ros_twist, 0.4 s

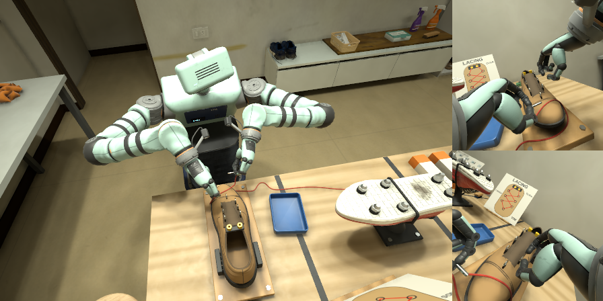R 663 -32 132, 17 37 -91, 96 13 23, 6, tips 15 26 90, 15 53 92, 6 37 62. L 600 37 109, 29 -56 -78, -95 -6 -32, 0, tips 15 -32 90, 16 -43 92, 6 -37 56. Base. Camera 1032 -52 705, -67 10 -74, 21 98 -6

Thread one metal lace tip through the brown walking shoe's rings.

right_twist: {linear: {x: 0.010, y: -0.060, z: 0.005}, angular: {x: 0.72, y: -0.47, z: 0.08}}
right_gripper: {position: 0.006}
right_thumb: {thumb_x: 0.000, thumb_y: 0.000, thumb_z: 0.000}
right_index: {index_x: 0.000, index_y: 0.000, index_z: 0.000}
right_middle: {middle_x: 0.000, middle_y: 0.000, middle_z: 0.000}
left_twist: {linear: {x: -0.140, y: 0.031, z: -0.056}, angular: {x: 0.20, y: 0.47, z: -0.05}}
left_gripper: {position: 0.000}
left_thumb: {thumb_x: 0.000, thumb_y: 0.000, thumb_z: 0.000}
left_index: {index_x: 0.000, index_y: 0.000, index_z: 0.000}
left_middle: {middle_x: 0.000, middle_y: 0.000, middle_z: 0.000}
cmd_vel: {linear: {x: 0.000, y: 0.000}, angular: {z: 0.000}}
